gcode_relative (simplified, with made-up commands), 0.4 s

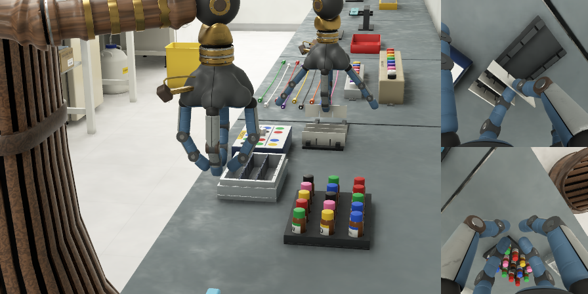R 487 -468 194, 0 0 -100, 0 100 0, 29, tips 0 -24 179, 24 0 179, 0 24 178, -24 0 178. L 675 320 92, 1 0 -100, 9 100 0, 0, tips 0 8 177, 133 0 168, 0 -8 177, -132 0 169. Camera 676 -1697 625, -14 94 -31, 99 14 -2

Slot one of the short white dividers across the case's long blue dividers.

T1 G91 G1 X0.1 Y-0.3 Z-0.2 A0.0 B0.0 C0.0 S28.6
T2 G91 G1 X-30.0 Y-81.3 Z8.8 A0.1 B-0.5 C0.1 S0.0
T2 M100 (index) -9.5 0.0 5.1
T2 M100 (ring) 7.6 0.0 3.6
